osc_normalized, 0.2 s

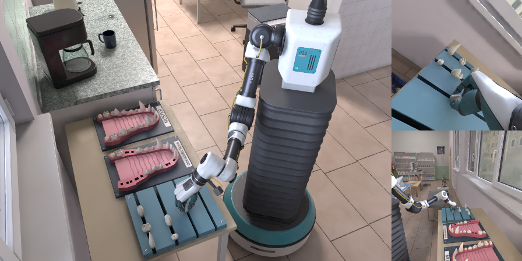R 571 -357 17, 1 -1 -100, 60 -80 2, 3, tips 15 34 125, 16 59 126, 7 44 74, -10 40 65, -22 39 59. Base. Camera 1284 -139 1145, -70 -18 -69, -24 97 0

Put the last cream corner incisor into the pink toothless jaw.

[0.000, 0.000, 0.000, 0.000, 0.000, 0.000, 0.99, 0.000, 0.009, -0.003, 0.000, -0.011, -0.003, 0.000, 0.000, -0.006, 0.000, 0.000, -0.006, 0.003, 0.000, -0.006, 0.000, 0.000, 0.000]
